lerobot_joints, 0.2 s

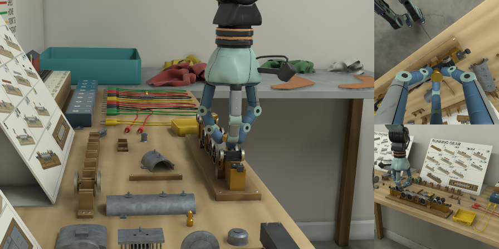R joints -27 17 117 -6 39 -9, 361 194 81, -1 0 -100, 77 64 0, 20, tips 0 -18 146, 15 10 146, -16 8 146. Torso joints 272. Base. Camera 340 1053 304, 10 -97 -23, -99 -11 3
{"j1.pos": -27.3, "j2.pos": 17.4, "j3.pos": 117.2, "j4.pos": -5.5, "j5.pos": 38.5, "j6.pos": -8.5, "grip.pos": 14, "thumb_x.pos": 0.0, "thumb_y.pos": -17.6, "thumb_z.pos": 146.4, "index_x.pos": 14.6, "index_y.pos": 9.5, "index_z.pos": 146.4, "middle_x.pos": -16.5, "middle_y.pos": 8.1, "middle_z.pos": 146.4, "t1.pos": 271.5, "forward.pos": 0.0, "left.pos": 0.0, "turn_left.pos": 0.0}

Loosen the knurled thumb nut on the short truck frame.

{"j1.pos": -27.5, "j2.pos": 17.5, "j3.pos": 116.8, "j4.pos": -5.7, "j5.pos": 38.9, "j6.pos": -35.7, "grip.pos": 3, "thumb_x.pos": 0.0, "thumb_y.pos": -6.5, "thumb_z.pos": 141.0, "index_x.pos": 2.5, "index_y.pos": -0.1, "index_z.pos": 138.6, "middle_x.pos": -1.9, "middle_y.pos": 1.9, "middle_z.pos": 139.1, "t1.pos": 271.6, "forward.pos": 0.0, "left.pos": 0.0, "turn_left.pos": 0.0}
